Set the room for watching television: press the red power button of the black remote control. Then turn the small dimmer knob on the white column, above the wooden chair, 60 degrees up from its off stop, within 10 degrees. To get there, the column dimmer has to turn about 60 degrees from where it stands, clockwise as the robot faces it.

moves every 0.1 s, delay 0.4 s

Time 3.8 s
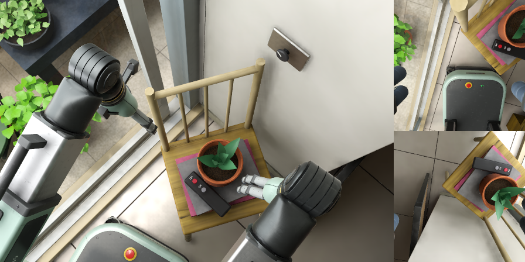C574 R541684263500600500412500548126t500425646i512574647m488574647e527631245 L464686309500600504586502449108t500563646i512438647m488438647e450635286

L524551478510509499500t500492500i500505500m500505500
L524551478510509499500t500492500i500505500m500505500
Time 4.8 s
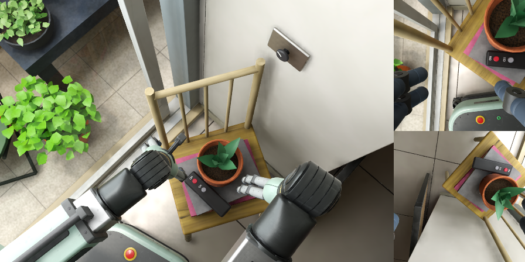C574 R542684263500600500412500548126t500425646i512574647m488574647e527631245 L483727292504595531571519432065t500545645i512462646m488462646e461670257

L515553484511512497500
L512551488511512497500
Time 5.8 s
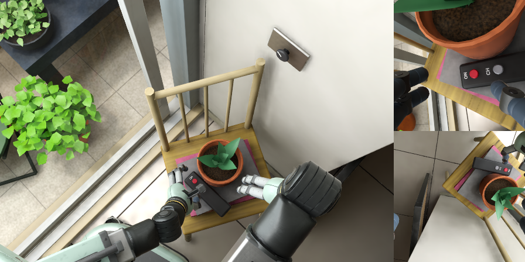C574 R542684263500600500412500548126t500425646i512574647m488574647e527631245 L495763283519583552552536423065t500542645i512460646m488460646e462702241

hold
L500499501
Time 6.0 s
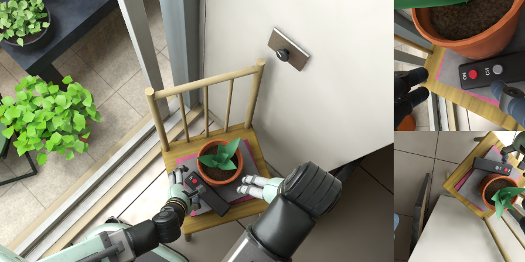C574 R542684263500600500412500548126t500425646i512574647m488574647e527631245 L495763283520583552552536423065t500542645i512460646m488460646e462702241

L499498501
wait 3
L498503509
L497507519
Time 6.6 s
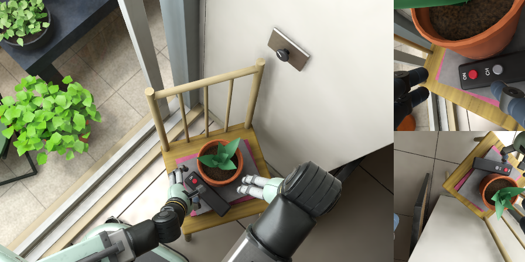C574 R542684263500600500412500548126t500425646i512574647m488574647e527631245 L495763283520583552552536423065t500542645i512460646m488460646e462702242

L495513527
L494518530
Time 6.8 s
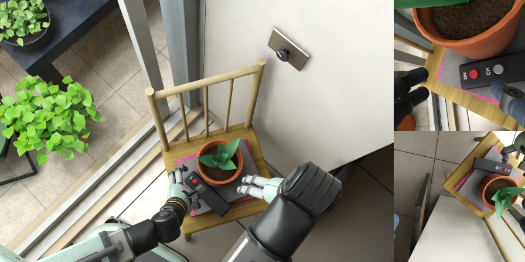C574 R542684263500600500412500548126t500425646i512574647m488574647e527631245 L495763283520583552552536423065t500542645i512460646m488460646e462702242

L495521525
L496522519
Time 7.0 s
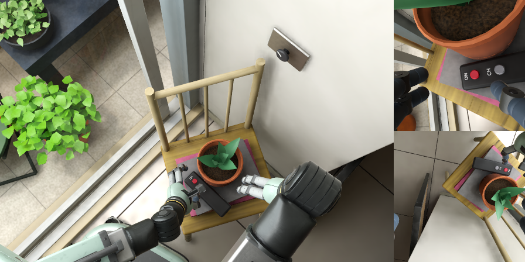C574 R542684263500600500412500548126t500425646i512574647m488574647e527631245 L495763284520583552552536423065t500542645i512460646m488460646e462702242

L497521511
L498521505
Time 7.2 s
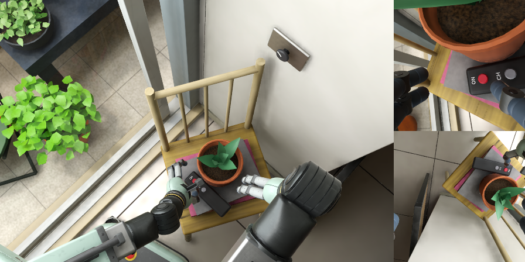C574 R542684263500600500412500548126t500425646i512574647m488574647e527631245 L494766290520583552552536423065t500542645i512460646m488460646e462705247

L499518502
L500515500
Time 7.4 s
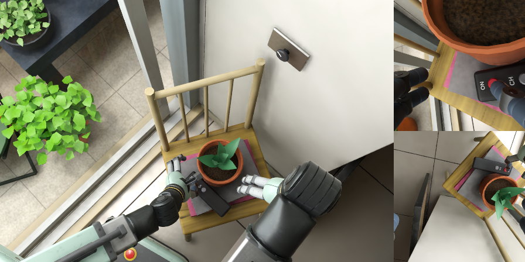C574 R542684263500600500412500548126t500425646i512574647m488574647e527631245 L493770294520583552552536423065t500542645i512459646m488459646e462708250

L499511500
hold
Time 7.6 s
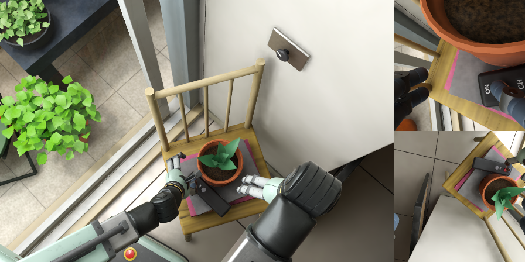C574 R542684263500600500412500548126t500425646i512574647m488574647e527631245 L492774295520583552552536423065t500542645i512459646m488459646e462711251

Lt500505501
Lt500506502
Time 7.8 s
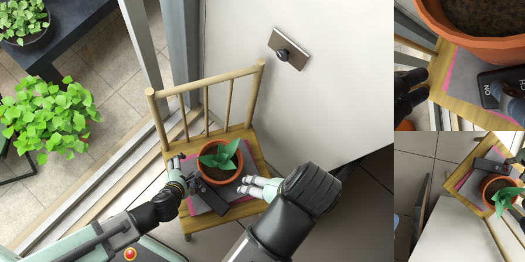C574 R541683263500600500412500548126t500425646i512574647m488574647e527631245 L493775295521583552552536422063t500540645i512459646m488459646e462712252

Lt500507502
Lt500508502
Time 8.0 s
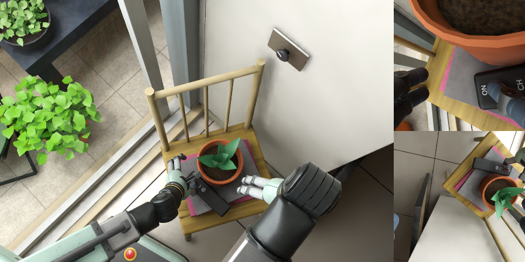C574 R541683263500600500412500548126t500425646i512574647m488574647e527631245 L493776294521583551552535422061t500538644i512459646m488459646e462713252

L498502502t500509502
L498492502t500510502
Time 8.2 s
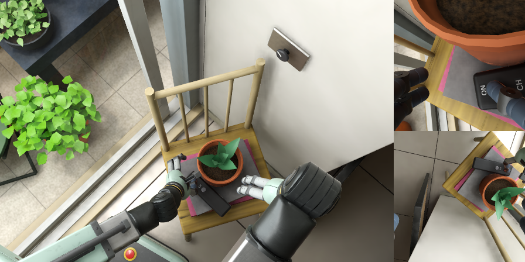C574 R541684263500600500412500548126t500425646i512574647m488574647e527631245 L493776294522583551553534422061t500538644i512459646m488459646e461713252

L497478500500501503500t500510502
L495464496497504503500t500509501
L495450493494506502500t500504500
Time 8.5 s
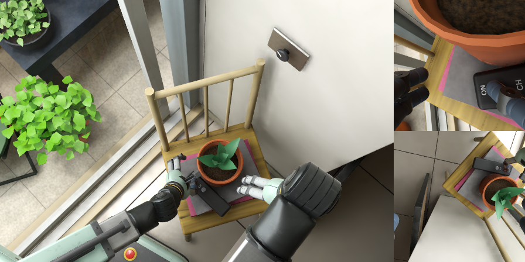C574 R541684263500600500412500548126t500425646i512574647m488574647e527631245 L493776294522583551553534422061t500538644i512459646m488459646e461713252

L497440493493507501500t500497499
L504435497493507498500t500495499
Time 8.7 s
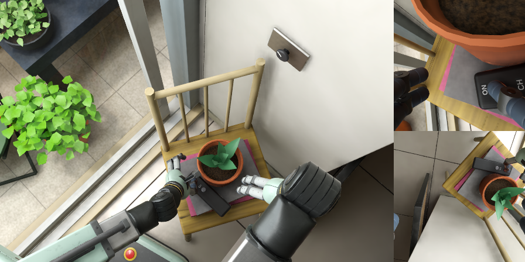C574 R541684263500600500412500548126t500425646i512574647m488574647e527631245 L492775295521583551553535422064t500541646i512459646m488459646e461711252

L512434503494507496500
L518435509496507493500t500497500
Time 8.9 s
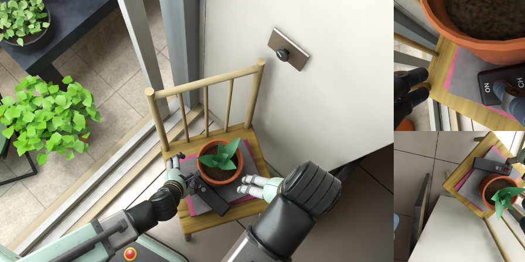C574 R541684263500600500412500548126t500425646i512574647m488574647e527631245 L492769294520585549551534421071t500547646i512459646m488459646e460704252

L522437514499506490500
L524439518502505487500
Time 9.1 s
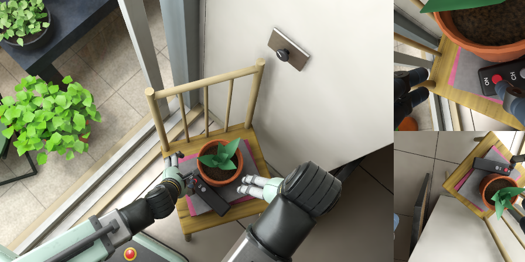C574 R542684263500600500412500548126t500425646i512574647m488574647e527631245 L491759293522587545547531417069t500546646i512459646m488459646e458695253

L526440521504505483500
L527443524506505481500
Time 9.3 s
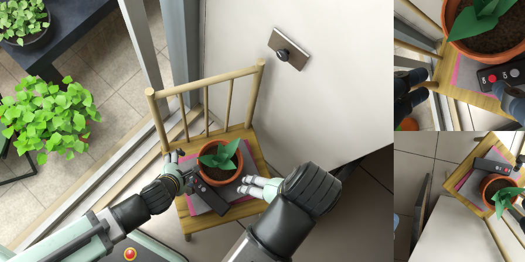C574 R542684263500600500412500548126t500425646i512574647m488574647e527631245 L493751293525587542545528415067t500544645i512459646m488459646e458691254

L527446526508504479500
L527451527510504478500
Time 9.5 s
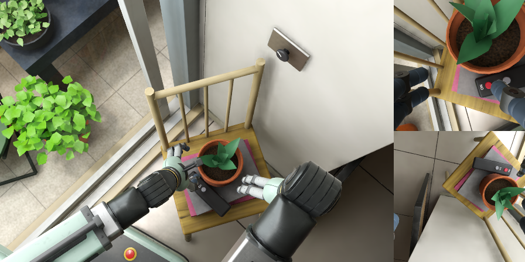C574 R542684263500600500412500548126t500425646i512574647m488574647e527631245 L497739295532586539543524413065t500542646i512459646m488459646e458680257

L527454527511503478500
L526458527511502478500
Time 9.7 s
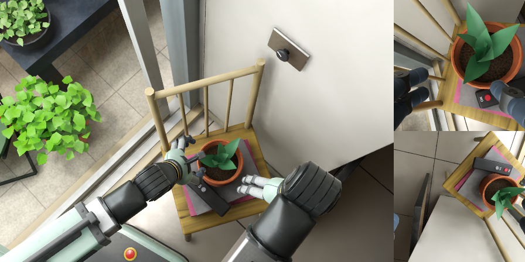C574 R542684263500600500412500548126t500425646i512574647m488574647e527631245 L502729299541582540543522412065t500542646i512459646m488459646e457675260

L526460527511501478500
L526462527512500478500
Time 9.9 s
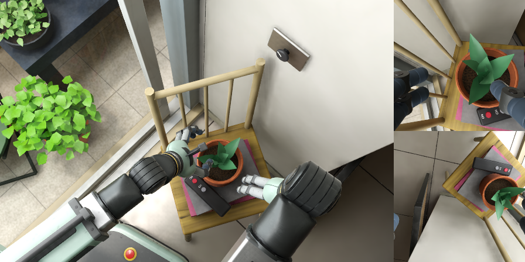C574 R542684263500600500412500548126t500425646i512574647m488574647e527631245 L506721303550575542543520412065t500542646i512459646m488459646e456672262

L527463527512500478500
L528465527512499479500
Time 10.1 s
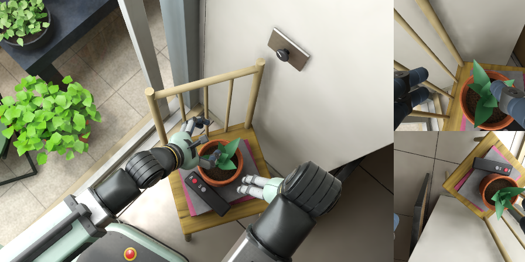C574 R542684263500600500412500548126t500425646i512574647m488574647e527631245 L511713307560566546544521413065t500542646i512459646m488459646e456671264

L529465528512497479500
L531466529513495480500
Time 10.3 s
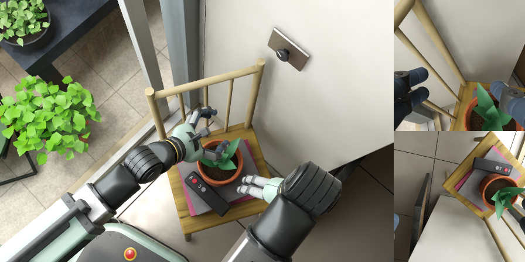C574 R542684263500600500412500548126t500425646i512574647m488574647e527631245 L515707312567556549546520414065t500542646i512459646m488459646e456671266

L532467530513493480500
L530471527511492482500
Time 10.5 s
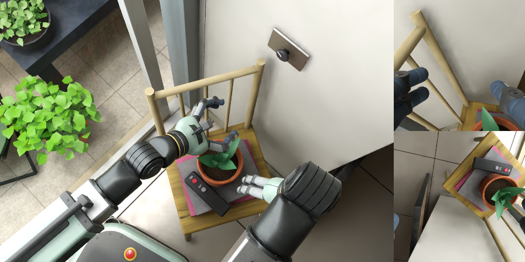C574 R542684263500600500412500548126t500425646i512574647m488574647e527631245 L520701316573544552548520415065t500542646i512459646m488459646e458672268

L523479521508493487500
L517486515506494491500
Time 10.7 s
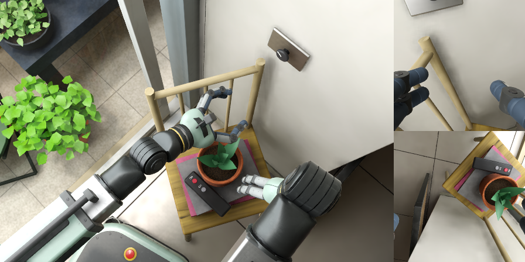C574 R542684263500600500412500548126t500425646i512574647m488574647e527631245 L525695321577532556552520417065t500542646i512459646m488459646e461674271

L513490511504494494500
L512491510504494495500
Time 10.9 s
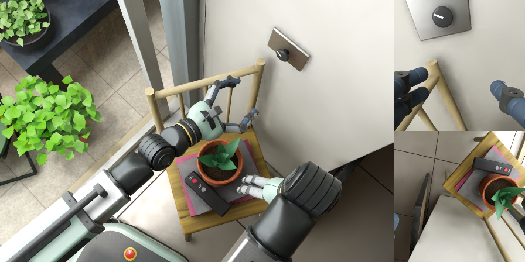C574 R542684263500600500412500548126t500425646i512574647m488574647e527631245 L530689326577519560557520420065t500542646i512459646m488459646e466676273

L512491510503494495500
L512492510503494495500
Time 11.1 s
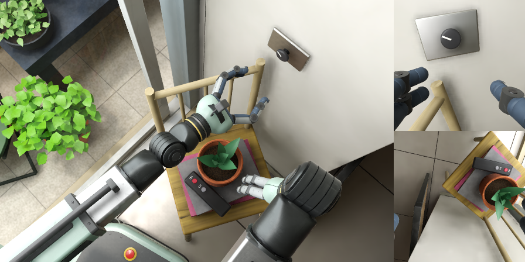C574 R542684263500600500412500548126t500425646i512574647m488574647e527631245 L534686330576511564562519424065t500542646i512459646m488459646e469677274

L511494510502494496500
L508496507502495497500
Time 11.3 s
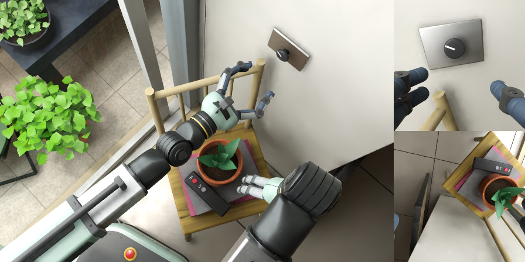C574 R542684263500600500412500548126t500425646i512574647m488574647e527631245 L536684331574507567565519426065t500542646i512459646m488459646e472678275

hold
hold
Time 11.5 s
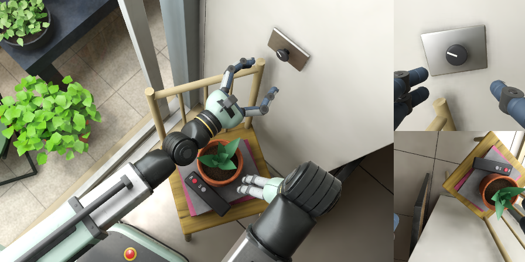C574 R542684263500600500412500548126t500425646i512574647m488574647e527631245 L538683333572504569567518429065t500542646i512459646m488459646e475678275

hold
hold
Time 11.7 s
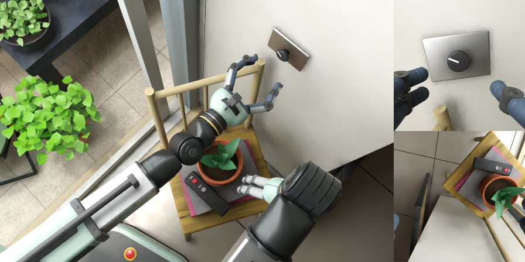C574 R542684263500600500412500548126t500425646i512574647m488574647e527631245 L539682334570502571570518430065t500542646i512459646m488459646e477678276

L504497503t500495500i500505500m500505500
L509496508
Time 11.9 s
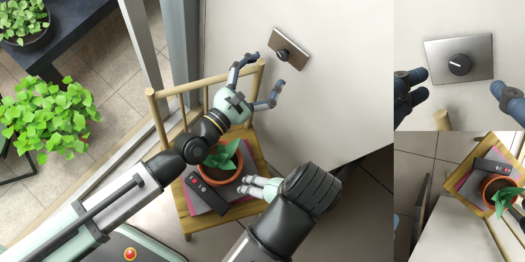C574 R542684263500600500412500548126t500425646i512574647m488574647e527631245 L540682335569500573572518432065t500542646i512459646m488459646e479679276

L515494512t500495500i500505500m500505500
L518495515t500495500i500505500m500505500
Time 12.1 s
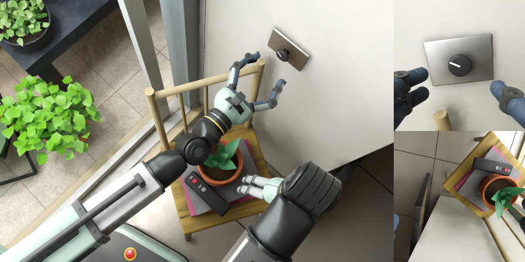C574 R542684263500600500412500548126t500425646i512574647m488574647e527631245 L540682335569500573572518433065t500542646i512459646m488459646e479679276

L518496515t500495500i500505500m500505500
L515497514t500495500i500505500m500505500
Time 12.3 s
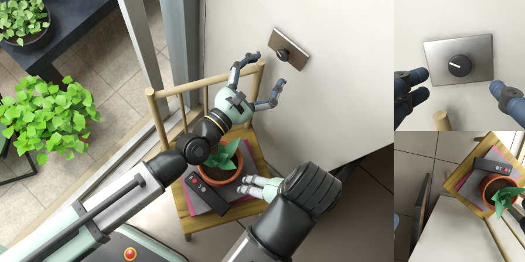C574 R542684263500600500412500548126t500425646i512574647m488574647e527631245 L541681336569500573572517433059t500539646i512462647m488462647e480679276

L511498511t500495500i500505500m500505500
L506499507t500495500i500505500m500505500
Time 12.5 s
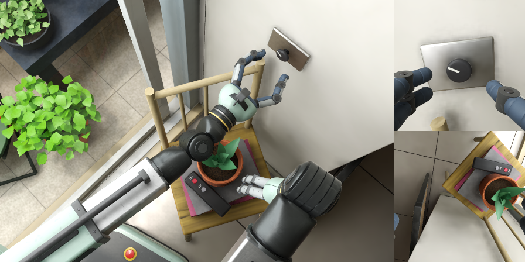C574 R542684263500600500412500548126t500425646i512574647m488574647e527631245 L544681338568500573572518433055t500536646i512465647m488465647e483678279

L503499504t500495500i500505500m500505500
Lt500495500i500505500m500505500
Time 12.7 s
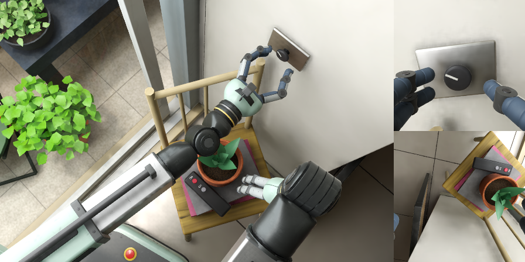C574 R542684263500600500412500548126t500425646i512574647m488574647e527631245 L547680341568500573572517433049t500533646i512468647m488468647e485678281

Lt500494500i500505500m500505500
L500499500t500494500i500505500m500505500
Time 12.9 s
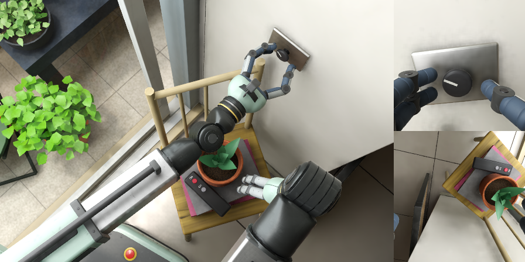C574 R542684263500600500412500548126t500425646i512574647m488574647e527631245 L548680342568500573572518433043t500530646i512470647m488470647e487678282

Lt500495500i500505500m500505500
Lt500495500i500505500m500505500
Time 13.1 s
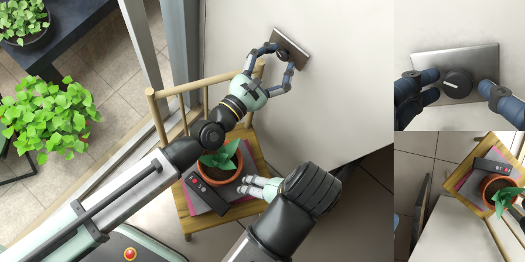C574 R542684263500600500412500548126t500425646i512574647m488574647e527631245 L548680343569500573572518433039t500528646i512472647m488472647e487678283

Lt500499500i500501500m500501500
Lt500490497i500507498m500507498
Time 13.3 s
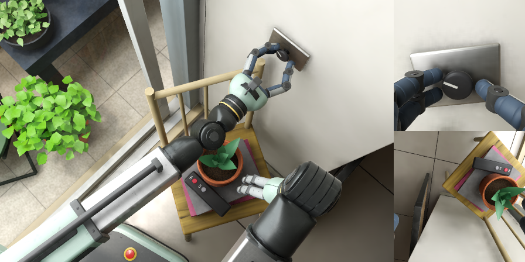C574 R542684263500600500412500548126t500425646i512574647m488574647e527631245 L548680343569500573572518433031t500524646i512476647m488476647e487678283

L500499500503500504500t500480492i500514495m500514495
L500499500508500508500t500474487i500520492m500520492
L500500500514500515500
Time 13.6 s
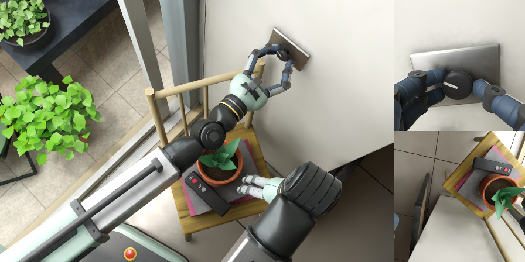C574 R542684263500600500412500548126t500425646i512574647m488574647e527631245 L548680343569500573572518433028t500522646i512478647m488478647e487678283

L499500500520500521500t500476489i500520493m500520493
L499500500525500526500t500481492i500516495m500516495
L499500501528500529500t500485494i500513496m500513496
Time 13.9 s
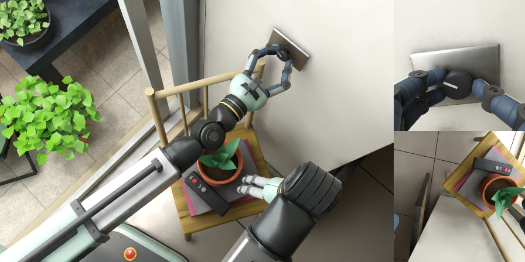C574 R542684263500600500412500548126t500425646i512574647m488574647e527631245 L549680343569500573571520433024t500520645i512479646m488479646e487678283

L499500501529500531500t500490496i500510497m500510497
L499500501529500531500t500494498i500506498m500507498
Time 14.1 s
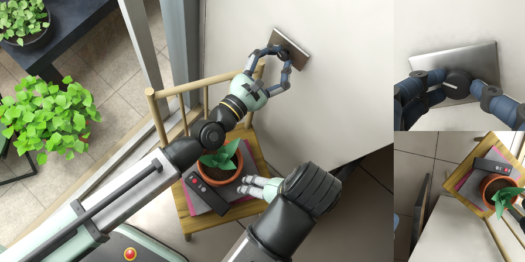C574 R542684263500600500412500548126t500425646i512574647m488574647e527631245 L549680343568500573569531435023t500519645i512479646m488479646e487678283

L499499501528500530500t500495499i500504499m500504499
L500500500526501527500
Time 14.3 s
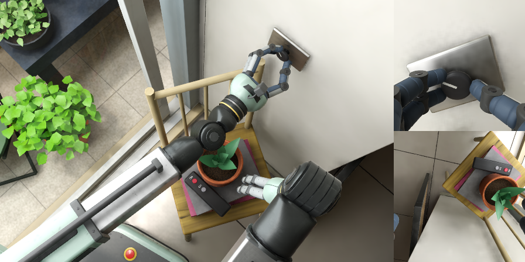C574 R542684263500600500412500548126t500425646i512574647m488574647e527631245 L549680343568500573563549441023t500519645i512479646m488479646e487678283

L500500500521501522500
L500500500515500517500
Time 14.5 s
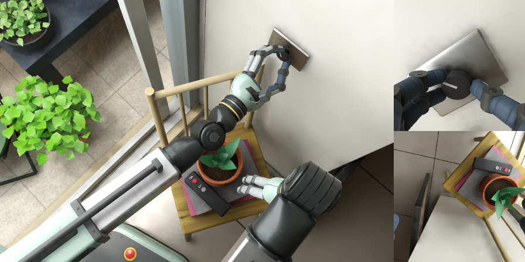C574 R542684263500600500412500548126t500425646i512574647m488574647e527631245 L548680343568500573556564448024t500520645i512479646m488479646e487678283

L500499500509500510500
hold
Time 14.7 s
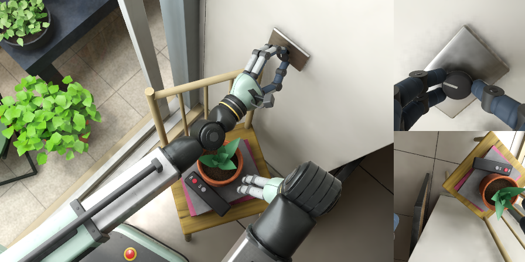C574 R542684263500600500412500548126t500425646i512574647m488574647e527631245 L548680343568500573541583462025t500521645i512479646m488479646e487678283

L500499500502500502500
hold
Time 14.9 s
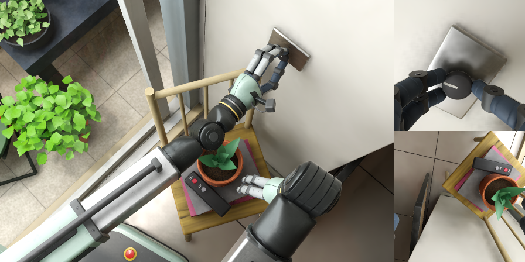C574 R541684263500600500412500548126t500425646i512574647m488574647e527631245 L548680343569500572530591472025t500521645i512478646m488478646e487678283

hold
hold
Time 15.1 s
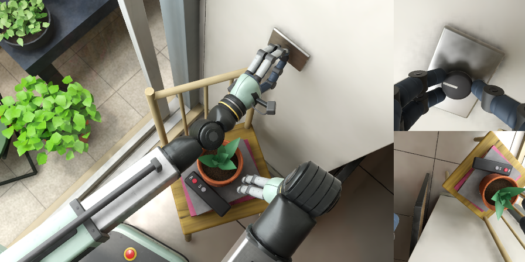C574 R542684263500600500412500548126t500425646i512574647m488574647e527631245 L548680343569500573524594477025t500521646i512478646m488478646e487678283

hold
Lt500497499i500502499m500502499
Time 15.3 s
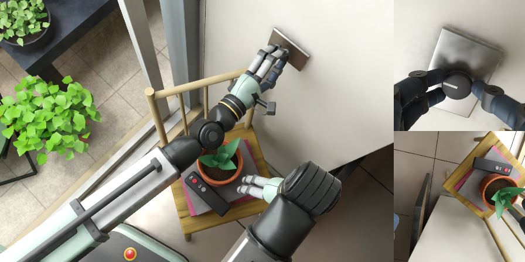C574 R542684263500600500412500548126t500425646i512574647m488574647e527631245 L548680343569500573524595477025t500521646i512478646m488478646e487678283

Lt500499500i500501500m500501500
Lt500502500i500498500m500498500
Lt500504500i500496500m500496500
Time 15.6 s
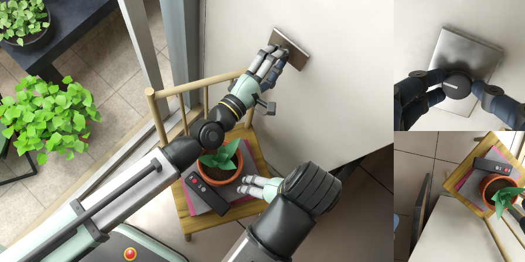C574 R542684263500600500412500548126t500425646i512574647m488574647e527631245 L548680343569500573523595478027t500522646i512478646m488478647e487678283

Lt500512500i500489500m500489500
Lt500521500i500481500m500479500
Lt500517500i500485500m500484500
Lm500491500
Lt500503500
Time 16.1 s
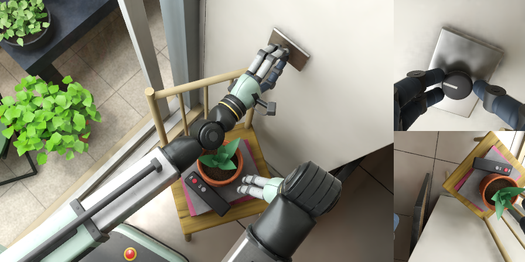C574 R542684263500600500412500548126t500425646i512574647m488574647e527631245 L548680343569500573523595478035t500526646i512474646m488474647e487678283

hold
hold
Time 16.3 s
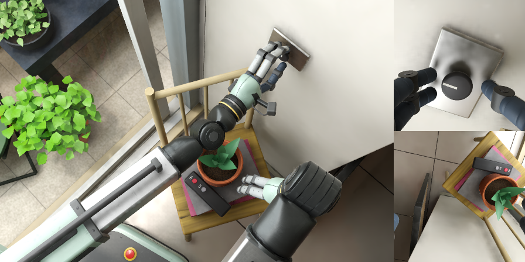C574 R542684263500600500412500548126t500425646i512574647m488574647e527631245 L548680343569500573523595478060t500539646i512462647m488461647e487678283

L498499499
L495499495
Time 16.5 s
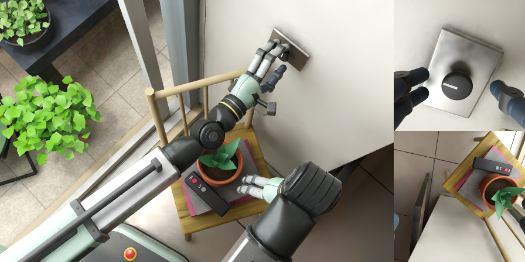C574 R542684263500600500412500548126t500425646i512574647m488574647e527631245 L548680343569500573523595478066t500542646i512459646m488459647e487678283

L490499490
L482499482
L474499473
L467499465
